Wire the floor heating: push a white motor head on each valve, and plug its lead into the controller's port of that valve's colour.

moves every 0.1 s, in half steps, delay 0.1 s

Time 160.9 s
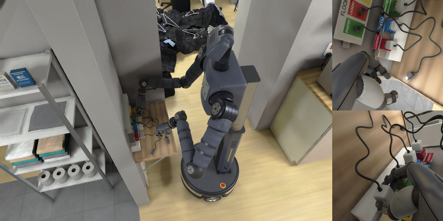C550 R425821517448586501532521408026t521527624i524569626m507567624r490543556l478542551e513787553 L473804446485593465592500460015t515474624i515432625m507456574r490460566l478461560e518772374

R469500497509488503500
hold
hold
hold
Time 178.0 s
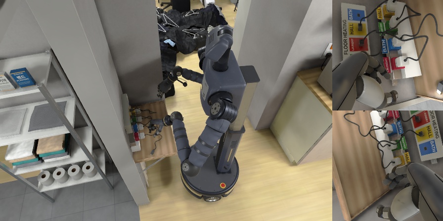C550 R473805541474593526431500428042t515518624i524576626m506575625r490540566l479539560e572791554 L457806449454575452572500431015t515474625i515432625m506456574r490459566l478461559e516773377

L488596468501466504500e526532522
L484592478501468504500e520534533
L485584486503472504500e515532538
L489566494503478504500e510524533
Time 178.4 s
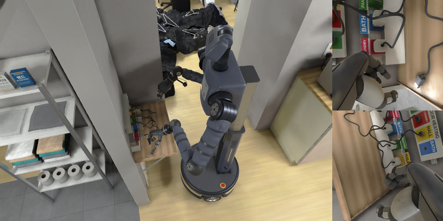C550 R473805541474593526431500428042t515518624i524576626m506575625r490540566l479539560e572791554 L455827443465575443587503451015t515474625i515432625m506456574r490459566l478461559e521780383

L493542497500486502500
L498522500500492502500
hold
L500500500
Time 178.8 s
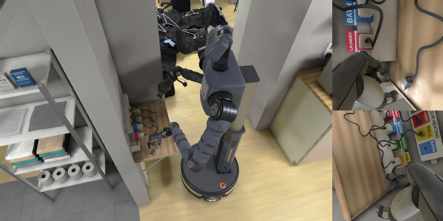C550 R473805541474593526431500428042t515518624i524576626m506575625r490540566l479539560e572791554 L454833443468574441590505457015t515474625i515432625m506456574r490459566l478461559e521782387

hold
hold
L500508500
L500518500500502498500
L500528502
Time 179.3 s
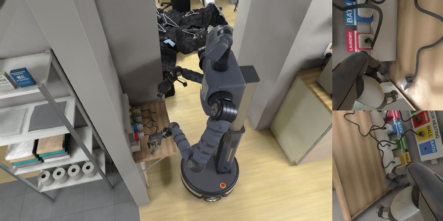C550 R473805541474593526431500428042t515518624i524576626m506575625r490540566l479539560e572791554 L454834443468574441590505457015t515474625i515432625m506456574r490459566l478461559e522782387

L500532502502502498500
L500530500
L500526500
L500518502
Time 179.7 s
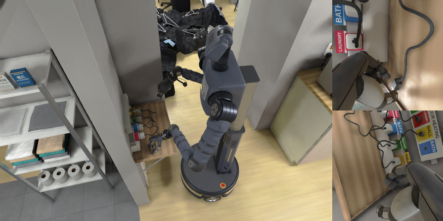C550 R473805541474593526431500428042t515518624i524576626m506575625r490540566l479539560e572791554 L454841443469575442590504456015t515474625i515432625m506456574r490459566l478461559e523784389

L500510500
L500504500
hold
hold
